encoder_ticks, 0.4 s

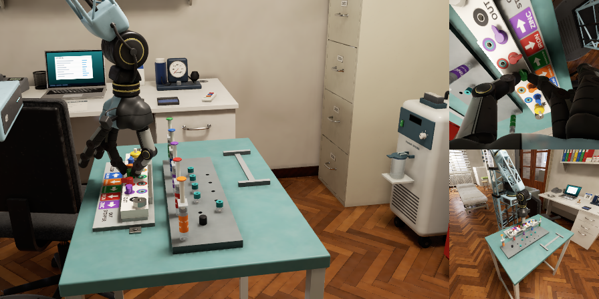R joints 71 34 50 134 -46 35 -127, 449 -200 65, -4 4 -100, -80 59 6, 11, tips 0 -18 176, 30 108 169, 0 16 179, -30 108 169. Torso joints 524. Camera 395 -1228 466, 25 91 -34, 96 -27 -1
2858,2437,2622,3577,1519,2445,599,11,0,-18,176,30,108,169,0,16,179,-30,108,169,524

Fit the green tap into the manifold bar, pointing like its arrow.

2853,2441,2613,3577,1512,2440,604,0,0,-14,174,30,108,169,0,9,176,-30,108,169,524
